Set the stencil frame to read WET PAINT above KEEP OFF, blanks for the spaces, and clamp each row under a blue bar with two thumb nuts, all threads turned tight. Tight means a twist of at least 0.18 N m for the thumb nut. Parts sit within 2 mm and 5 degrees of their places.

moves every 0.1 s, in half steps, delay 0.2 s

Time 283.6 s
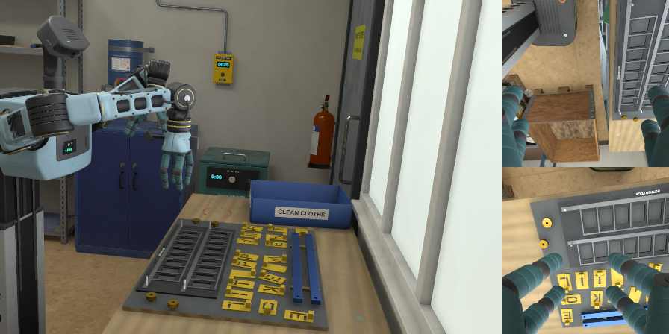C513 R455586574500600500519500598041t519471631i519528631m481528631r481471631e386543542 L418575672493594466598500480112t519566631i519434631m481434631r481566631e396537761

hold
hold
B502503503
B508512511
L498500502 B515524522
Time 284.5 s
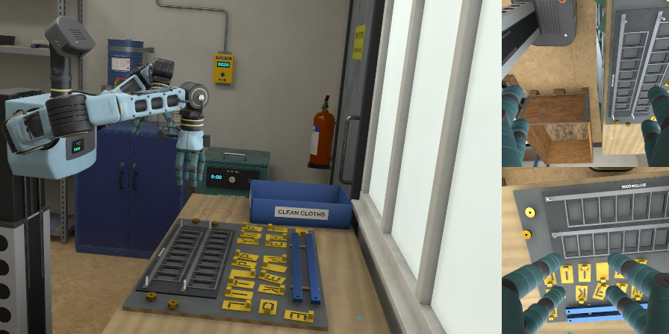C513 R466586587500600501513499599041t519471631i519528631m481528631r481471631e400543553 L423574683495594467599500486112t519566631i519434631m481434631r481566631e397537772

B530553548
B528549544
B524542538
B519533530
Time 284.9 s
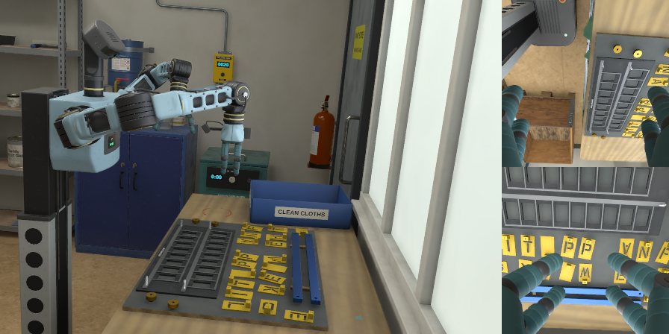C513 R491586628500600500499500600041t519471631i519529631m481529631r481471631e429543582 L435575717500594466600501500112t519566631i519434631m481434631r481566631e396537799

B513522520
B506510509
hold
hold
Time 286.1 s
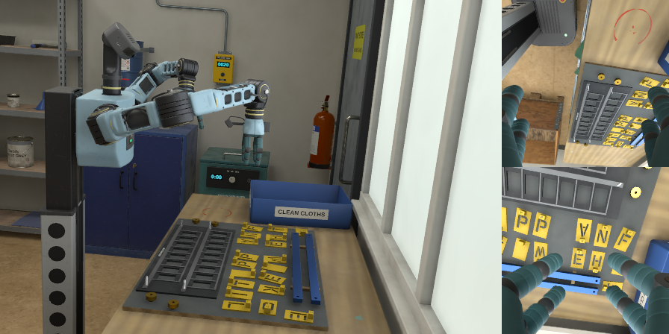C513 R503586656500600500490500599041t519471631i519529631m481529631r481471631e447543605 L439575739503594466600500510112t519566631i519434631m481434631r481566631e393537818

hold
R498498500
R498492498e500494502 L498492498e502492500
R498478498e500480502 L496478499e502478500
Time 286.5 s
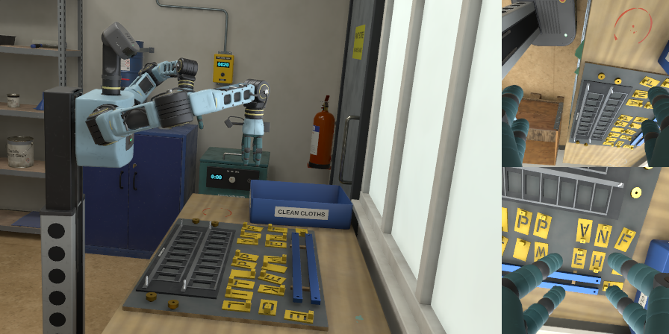C513 R503586656500600500490500599041t519471631i519529631m481529631r481471631e447543605 L439575739503594466600500510112t519566631i519434631m481434631r481566631e393537818

R498460498e502462502 L498460498e502460500
R496442499e503448503 L498444498e502446500
R496430501e501440504 L498430500e502438498
R498432500e501440504 L496432501e502440498
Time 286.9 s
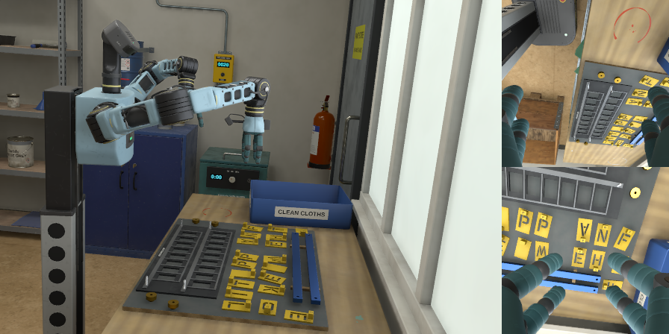C513 R503583656500600500490500599041t519471631i519529631m481529631r481471631e447541605 L439572738503594466600500510112t519566631i519434631m481434631r481566631e393534818

R498436500e501442504 L496436499e502442498
R498444498e500446502 L498444498e502444500
R498446498e500446502 L498446498e502444500
R498444498e502446502 L498446500e502444500
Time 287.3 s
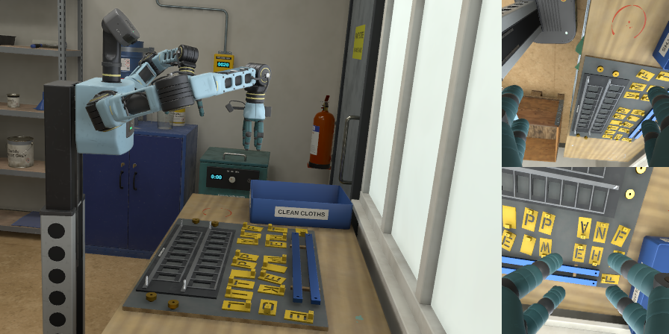C513 R503572656500600500490500599041t519471631i519529631m481529631r481471631e447531606 L439561739503594466600500510112t519566631i519434631m481434631r481566631e393525818

R498446498e502444502 L498446500e502444500
R498454498e502448500 L498454500e502446502
R498470500e502462500 L498470498e502462502
hold
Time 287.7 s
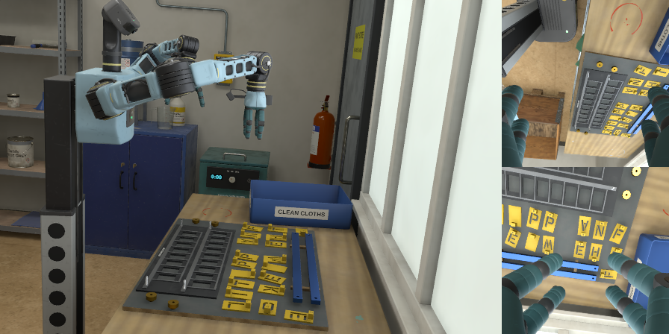C513 R503563656500600500490500599041t519471631i519529631m481529631r481471631e447522605 L439552739503594466600500510112t519566631i519434631m481434631r481566631e393516818

hold
hold
hold
R496498499
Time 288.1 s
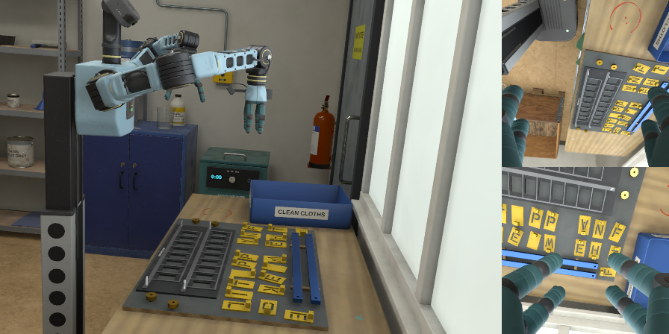C513 R503560656500600500490500599041t519471631i519529631m481529631r481471631e447517605 L439549738503594466600500510112t519566631i519434631m481434631r481566631e393511818

hold
hold
R501504504
R507518515498500498500e516518515
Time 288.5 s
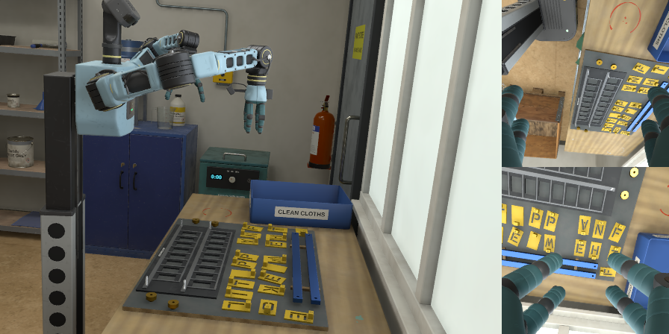C513 R503560656500600500490500599041t519471631i519529631m481529631r481471631e447517605 L439549738503594466600500510112t519566631i519434631m481434631r481566631e393511818

R517540531493500497500e529536531
R525564550492500493500e539560541
R529588569492502493500e547580557
R526610584496506493500e547604566
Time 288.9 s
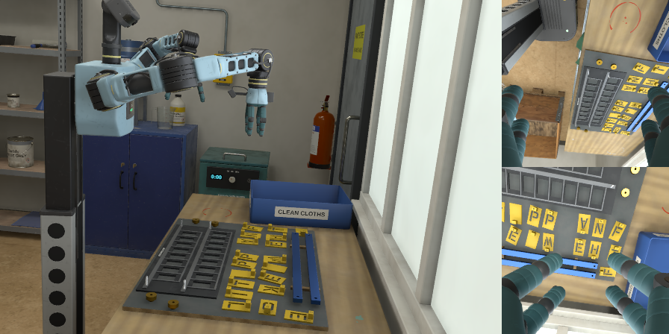C513 R505564659501600498490502599041t519471631i519529631m481529631r481471631e449520607 L439548738503594466600500510112t519566631i519434631m481434631r481566631e393511818

R520630594499510494500e540630573 Le502500500
R508646596503516497500e527650580
R495658593508522500500e509662580
R479666584511530506500e488664576
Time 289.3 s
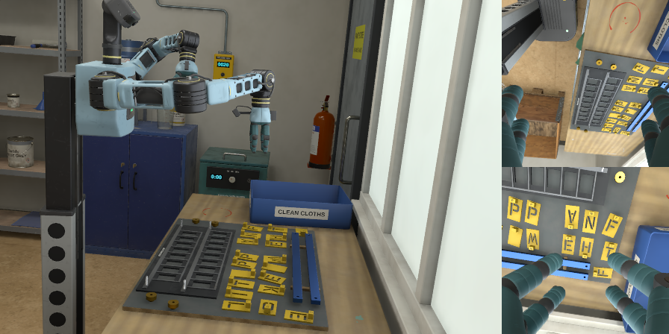C513 R510581672503600495493505600041t519471631i519529631m481529631r481471631e456534617 L439549739503594466600500510112t519566631i519434631m481434631r481566631e393511818

R466666569510536510500e470658572
R454658553509538512500e457644565
R449644538505536515500e451622556
R448620524503532514500e450596543
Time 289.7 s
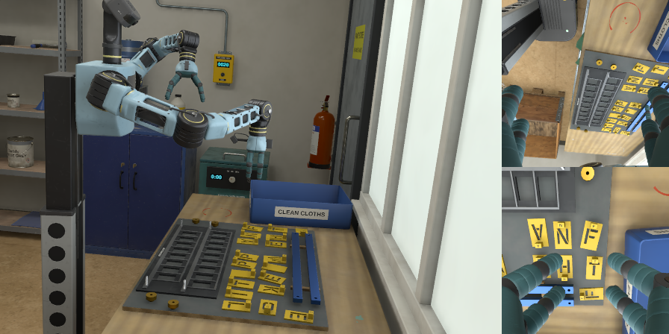C513 R507608686499600500509500600041t519471631i519529631m481529631r481471631e456560629 L439549739503594466600500510112t519566631i519434631m481434631r481566631e393511818

R456588514503524512500e460568531
R470554504502516508500e474540520
hold
hold
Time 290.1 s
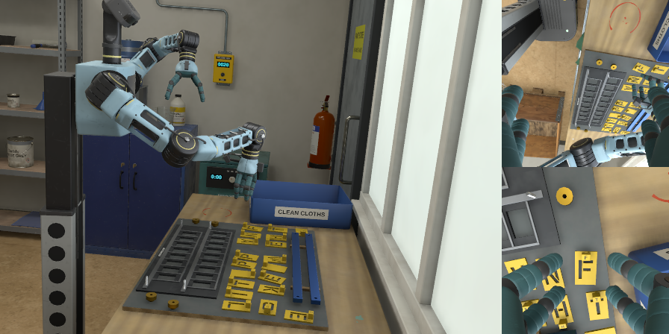C513 R500626690491600503526500597041t519471631i519529631m481529631r481471631e448577637 L439549739503594466600500510112t519566631i519434631m481434631r481566631e393511818

hold
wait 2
R498506498
R498516498
R500536500
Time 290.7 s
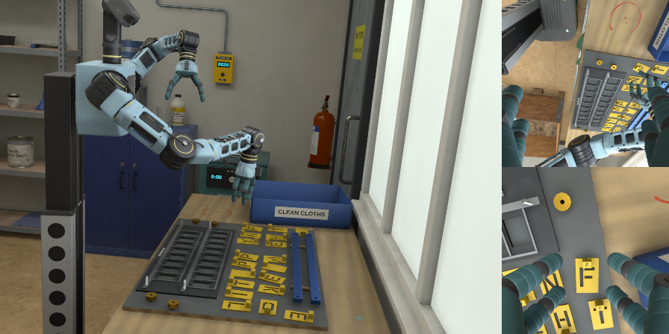C513 R498628690490599503528500596041t519471631i519529631m481529631r481471631e446580638 L439549739503594466600500510112t519566631i519434631m481434631r481566631e393511818

R502558500
R502582500498498498500
R500592500
R498570500
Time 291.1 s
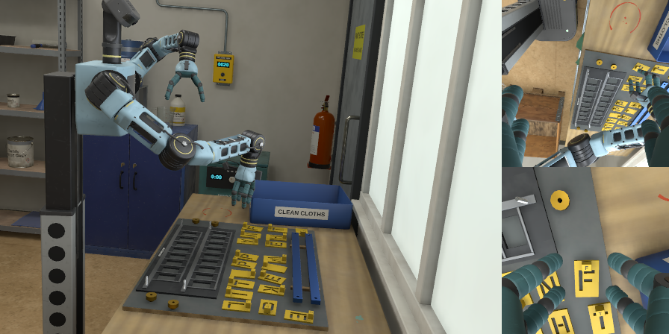C513 R499633690490599503528500596041t519471631i519529631m481529631r481471631e446580639 L439549739503594466600500510112t519566631i519434631m481434631r481566631e393511818

R498540498
hold
hold
hold
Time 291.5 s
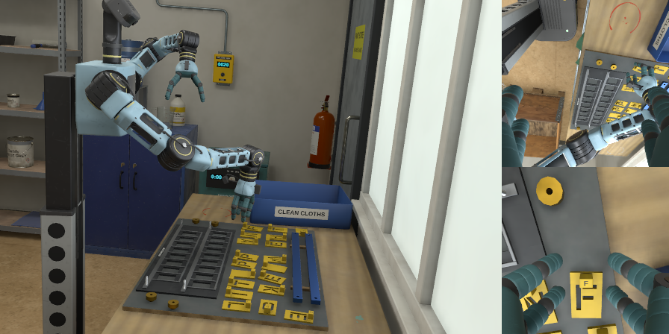C513 R499645690490599502527501596041t519471631i519529631m481529631r481471631e444582642 L439549739503594466600500510112t519566631i519434631m481434631r481566631e393511818

hold
R497510497502502500500t500505500i500495500m500495500r500505500
R497522497502502502500
R497528497t500501500i500498500m500498500r500502500
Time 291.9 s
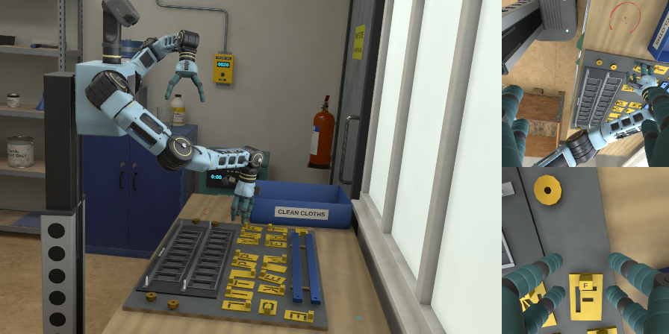C513 R499646690490600502527501596041t519472631i519528631m481528631r481472631e444582642 L439549739503594466600500510112t519566631i519434631m481434631r481566631e393511818

R498524498t500505499i500491498m500491498r500509498
R498516498t500501500i500499500m500499500r500501500
Rt500505499i500493498m500493498r500507498
Rt500499501i500502501m500502501r500498501
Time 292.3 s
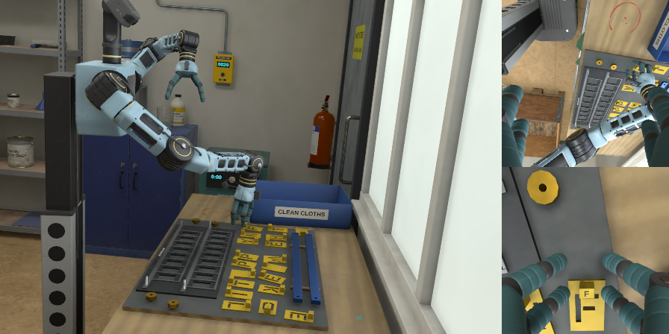C513 R499650690489599503528500596028t519477631i519522631m481522631r481478631e444583643 L439549739503594466600500510112t519566631i519434631m481434631r481566631e393511818

hold
Ri500503501m500503501r500497501
hold
Rm500492500r500508500
Rm500487496r500513496
Rm500487496r500513496
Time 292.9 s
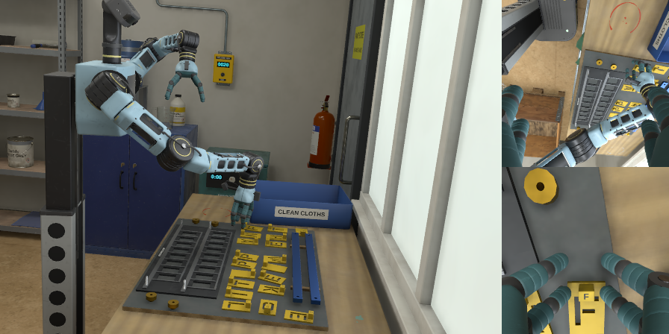C513 R499651690490599503528500596030t519477632i519523631m481523631r481477631e444583643 L439549739503594466600500510112t519566631i519434631m481434631r481566631e393511818

Rm500487495r500513495
Rm500487495r500513495
hold
hold
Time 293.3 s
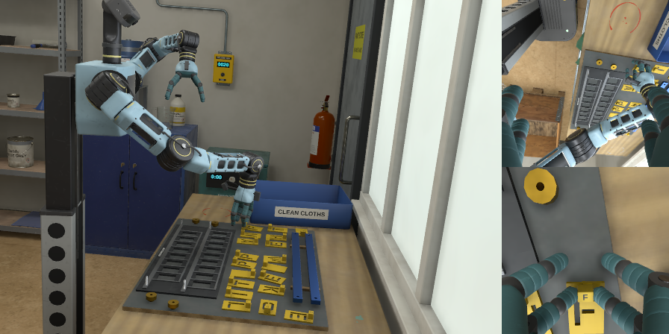C513 R499651690490599503528500596030t519477632i519523631m481514629r481486629e444583643 L439549739503594466600500510112t519566631i519434631m481434631r481566631e393511818

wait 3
R491468477500514500500
R484440452500534500500
R471430412502564500500
R457440376500588500500
R448462352500606500500
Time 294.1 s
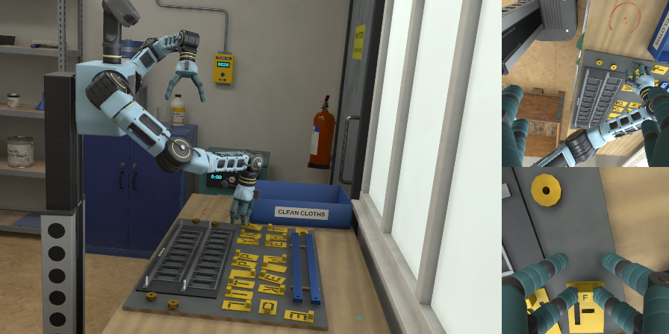C513 R498647688490599504534500594030t519477632i519523631m481514629r481486629e443584639 L439549739503594466600500510112t519566631i519434631m481434631r481566631e393511818

R443480340500616500500
R442492336500620502500
R442496336498622502500
R442498336498622502500
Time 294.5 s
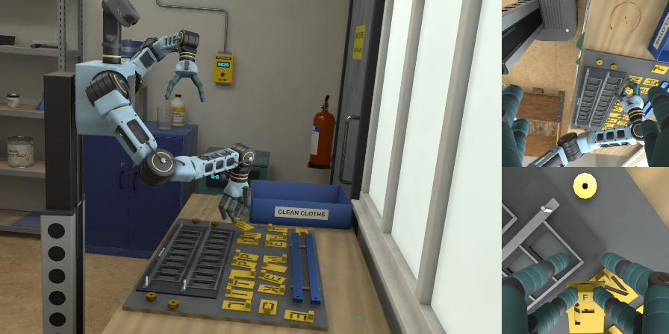C513 R492640667494599509577499564030t519477632i519523631m481514629r481486629e432590619 L439548738503594466600500510112t519566631i519434631m481434631r481566631e393511818

R442500336498622502500
R442500336498620500500
R443498338498620500500
R443498338498620500500
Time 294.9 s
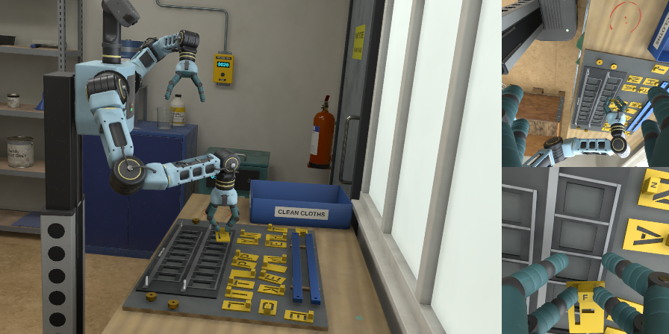C513 R483639642500599512600499502030t519477632i519523631m481514629r481486629e414592602 L439548738503594466600500510112t519566631i519434631m481434631r481566631e393511818

R443498338498622502500
R443500338498622502500
R443500338498622502500
R443506340498620500500
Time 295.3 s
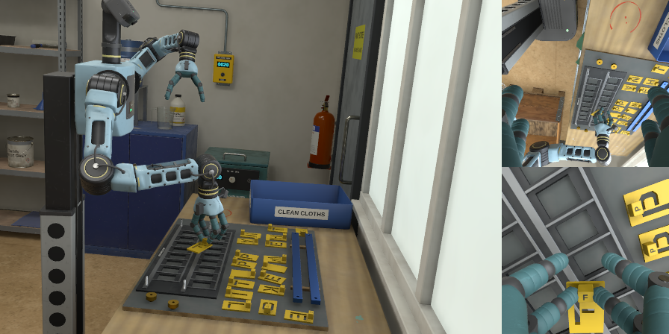C513 R475639616507599510580500440030t519477632i519523631m481514629r481486629e396590594 L439548738503594466600500510112t519566631i519434631m481434631r481566631e393511818

R444512346496616501500
R452532371496598501500
R462548402497574503500
R475544440498546502500
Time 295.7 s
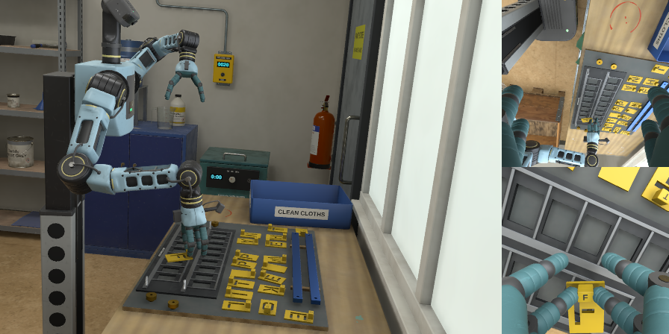C513 R467640590511599504526501403030t519477632i519523631m481514629r481486629e385591595 L439548738503594466600500510112t519566631i519434631m481434631r481566631e393511818

hold
hold
hold
R496500501
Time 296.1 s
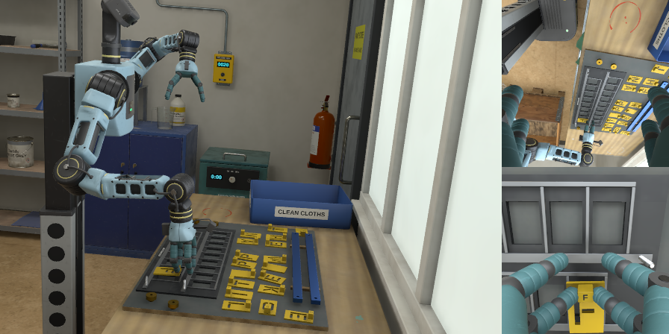C513 R462646577511599500493501400030t519477632i519523631m481514629r481486629e383593597 L439548738503594466600500510112t519566631i519434631m481434631r481566631e393511818

hold
R498500500
hold
R500500500
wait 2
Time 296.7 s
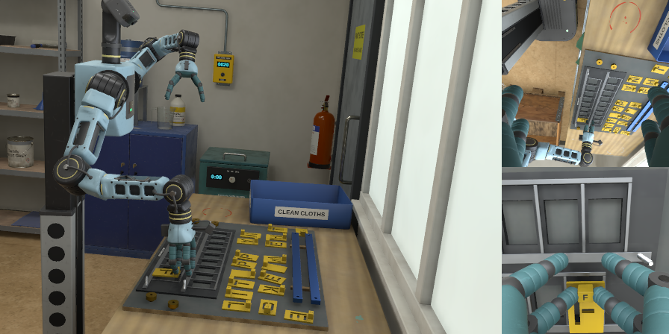C513 R462647577511599499492500400030t519477632i519523631m481514629r481486629e382593597 L439548738503594466600500510112t519566631i519434631m481434631r481566631e393511818

hold
R500504502498500502500
R501508504499500504500
R501512504499500504500
R500512502
R500512500
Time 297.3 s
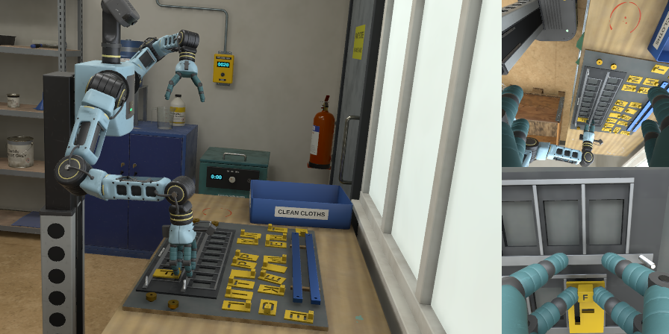C513 R463648577509600499492500400030t519477632i519523631m481514629r481486629e383593597 L439548738503594466600500510112t519566631i519434631m481434631r481566631e393511818

R498512500
hold
hold
hold
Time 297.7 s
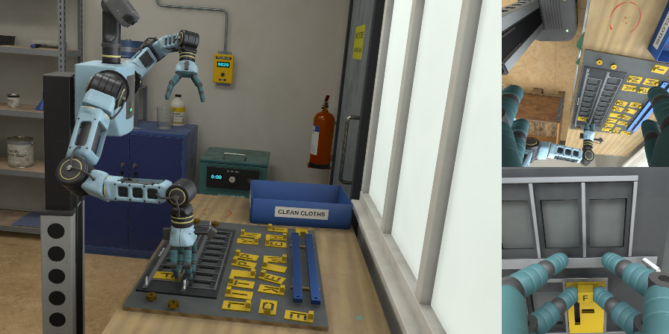C513 R463650577508600499492499400030t519477632i519523631m481514629r481486629e384593597 L439548738503594466600500510112t519566631i519434631m481434631r481566631e393511818

hold
hold
R498500500500500500500
Rm500494498r500506498
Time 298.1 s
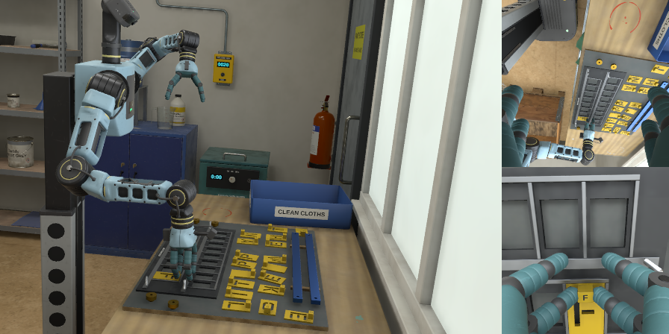C513 R463650577508600499492499400030t519477632i519523631m481514629r481486629e384593598 L439549738503594466600500510112t519566631i519434631m481434631r481566631e393511818

R500498500m500499500r500499500
Rt500498500i500502500m500502500r500498500
R498496500t500495500i500505500m500504500r500496500
R507482496t500493500i500507500m500512501r500488501
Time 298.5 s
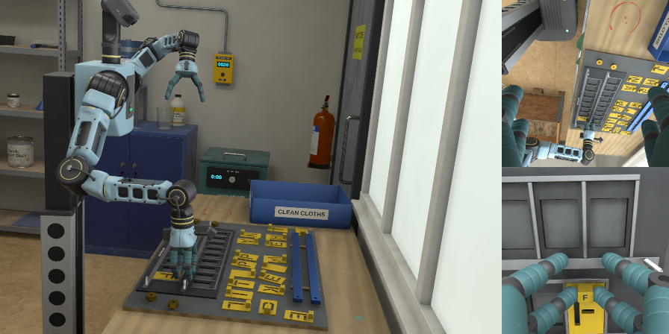C513 R463650577508600499492499400030t519477632i519523631m481514630r481485630e384593598 L439548738503594466600500510112t519566631i519434631m481434631r481566631e393511818

R520458490499500496500t500496500i500505500m500513501r500488501
R548446477500502492500i500502500m500510501
R578452465499504488500
R604468453499504486500
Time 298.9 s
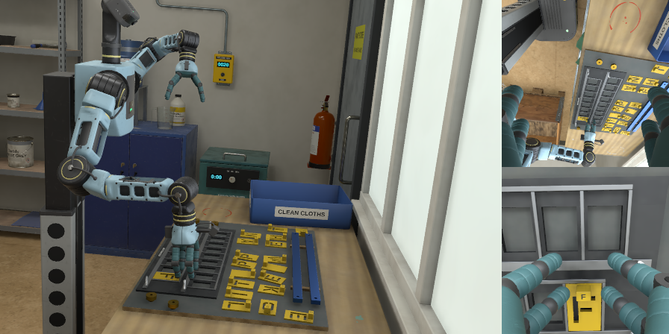C513 R465647576509600499492499400042t519471632i519529631m481525631r481475630e385593597 L439548738503594466600500510112t519566631i519434631m481434631r481566631e393511818

R619484446499504484500r500498500
R621492443498504482500
R617494446496504482500
R595504457497504484500
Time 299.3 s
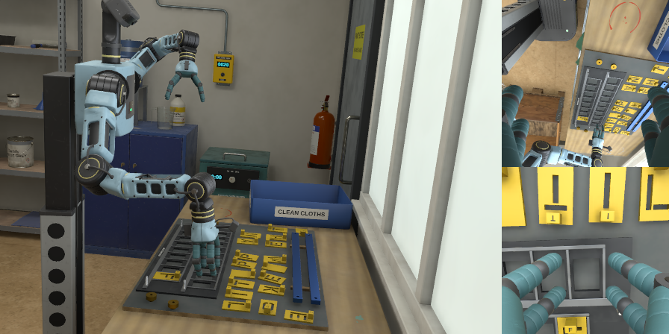C513 R482642569516599499490500401042t519471632i519529631m481528631r481472631e398591594 L440548738503594466600500510112t519566631i519434631m481434631r481566631e393511818

R565518470
R535524484
hold
R503508497
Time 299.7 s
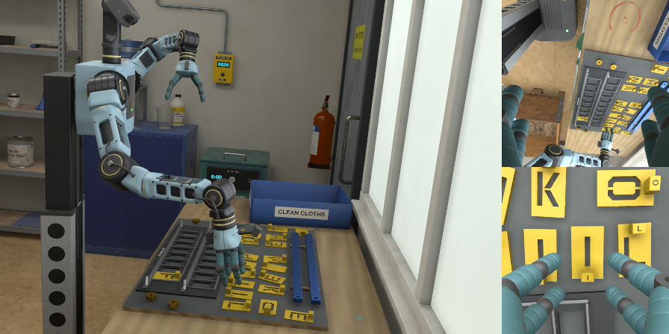C513 R497643562523597498488501401042t519471632i519529631m481528631r481471631e413587595 L439548738503594466600500510112t519566631i519434631m481434631r481566631e393511818

hold
R498500500
hold
R498502502t500506500i500495500m500495500r500504501
R498512502500500498500
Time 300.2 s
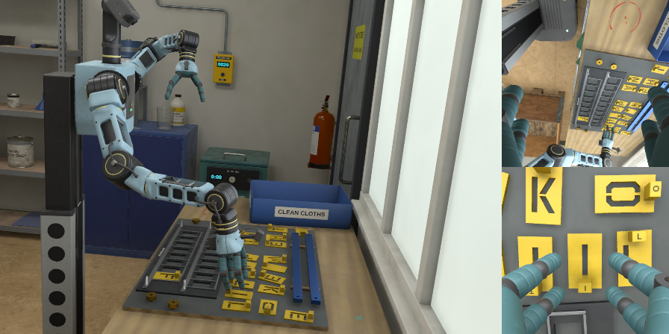C513 R498645562524597497488500401042t519471632i519529631m481528631r481471631e416586596 L439548738503594466600500510112t519566631i519434631m481434631r481566631e393511818

R497522503i500495500r500504500
R497526503t500503499i500496499m500497499r500503499
R497524503t500501500i500499500m500499500r500502500
R497516503r500502500
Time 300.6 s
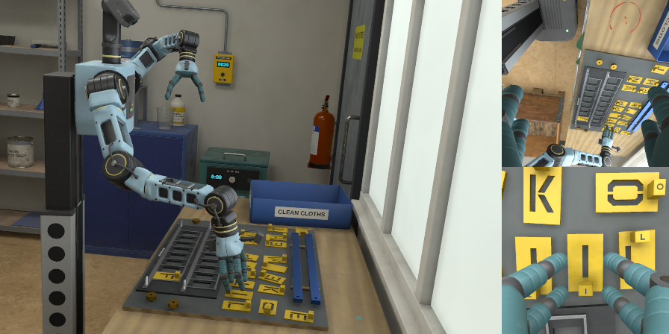C513 R498648562524597497488500401032t519476632i519524631m481524631r481475631e416587596 L439548738503594466600500510112t519566631i519434631m481434631r481566631e393511818

R498508502
hold
hold
hold
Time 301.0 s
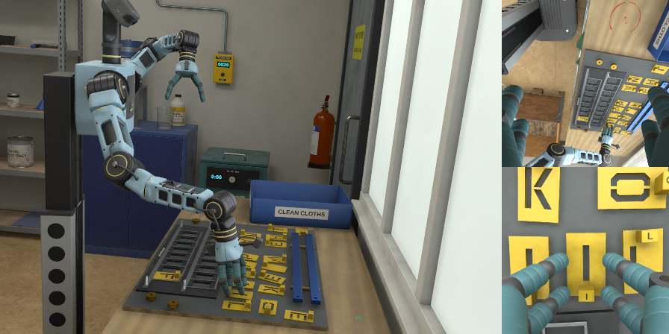C513 R498650562524597497488500401030t519477632i519524631m481523631r481477631e416587597 L439548738503594466600500510112t519566631i519434631m481434631r481566631e393511818

hold
hold
hold
R496496501
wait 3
Rm500492500r500508500
R498498502m500487496r500513496
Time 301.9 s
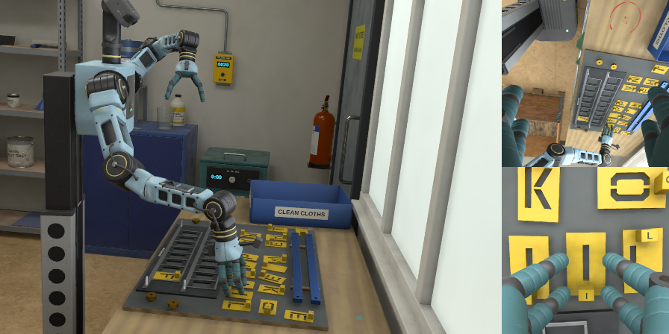C513 R498650562524597497488500401030t519477632i519524631m481523631r481477631e416587597 L439548738503594466600500510112t519566631i519434631m481434631r481566631e393511818

Rm500487496r500513496
Rm500487495r500513495
Rm500487495r500513495
hold
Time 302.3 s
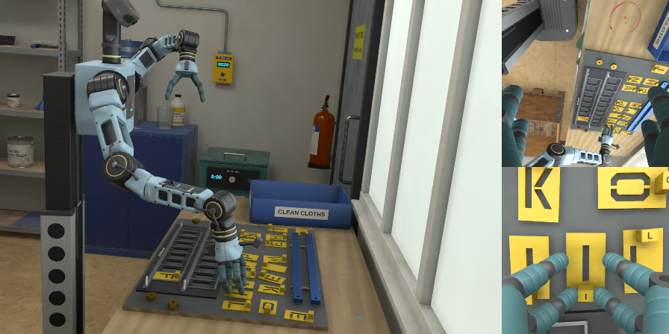C513 R498650562524597497488500401030t519477632i519524631m481514629r481486629e416587597 L439548738503594466600500510112t519566631i519434631m481434631r481566631e393511818

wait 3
R495468505500486500500
R492440512500468500500
R486428519500440500500
R480438529500414500500
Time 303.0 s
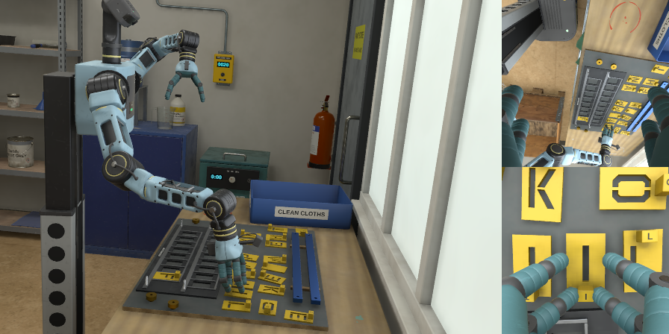C513 R498648563525597498491500400030t519477632i519524631m481514629r481487629e415587597 L439548738503594466600500510112t519566631i519434631m481434631r481566631e393511818

R477460536500396500500
R477478538500386500500
R476490540500382500500
R478496540502382500500
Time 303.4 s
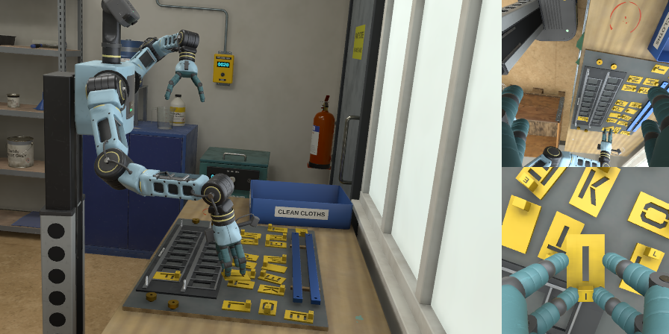C513 R495639567523597508536499407030t519477632i519524631m481514629r481487629e412585592 L439548738503594466600500510112t519566631i519434631m481434631r481566631e393511818

R476498540502382500500
R476498540502382502500
R476498540500382502500
R478496540500382500500
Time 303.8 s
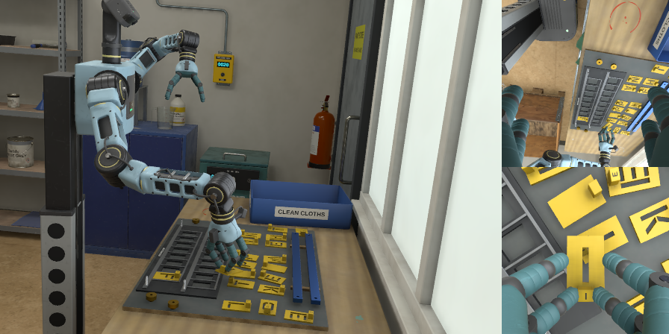C513 R491639574513597520586499448030t519477632i519524631m481514629r481487629e412582590 L439548738503594466600500510112t519566631i519434631m481434631r481566631e393511818

R478498542500382500500
R478498542500382500500
R478498542500384502500
R476498542500384502500
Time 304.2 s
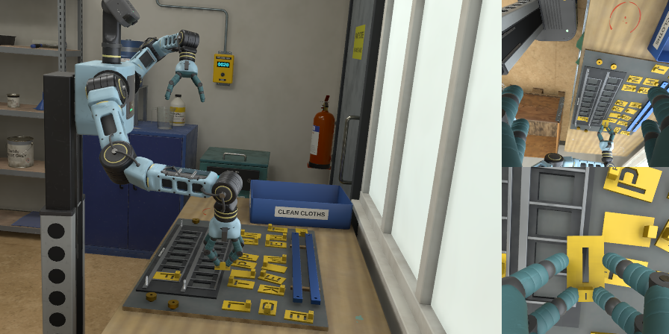C513 R488639580498597524599499512030t519477632i519524631m481514629r481487629e415579589 L439548738503594466600500510112t519566631i519434631m481434631r481566631e393511818

R476498542500384502500
R476498542500384502500
R476502542502384502500
R478510542502388502500
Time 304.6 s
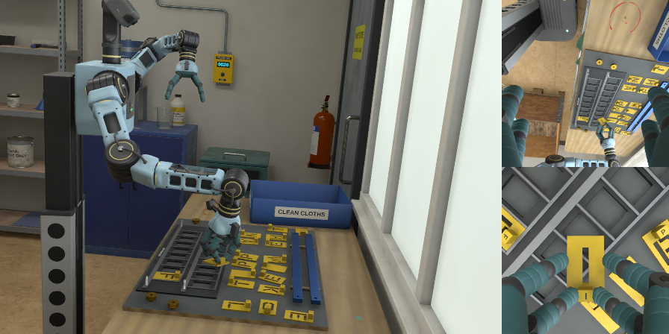C513 R484639587483597517572500570030t519477632i519524631m481514629r481487629e417578589 L439548738503594466600500510112t519566631i519434631m481434631r481566631e393511818

R481530537502406500500
R484546528500430500500
R489542517500458500500
hold
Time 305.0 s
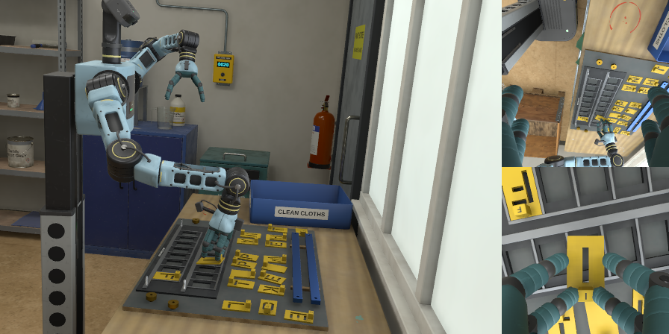C513 R481641593476597505520500598030t519477632i519524631m481514629r481487629e418578589 L439548738503594466600500510112t519566631i519434631m481434631r481566631e393511818

hold
hold
hold
R500502500503500514500
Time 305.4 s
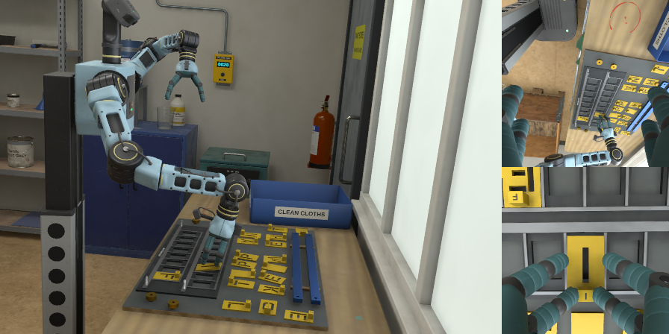C513 R480646594476597502507500600030t519477632i519524631m481514629r481487629e418579590 L439548738503594466600500510112t519566631i519434631m481434631r481566631e393511818

R502506500505500525500
R502508500506498527500
R502508502504498520500 L498500502
R500508502
R496506501
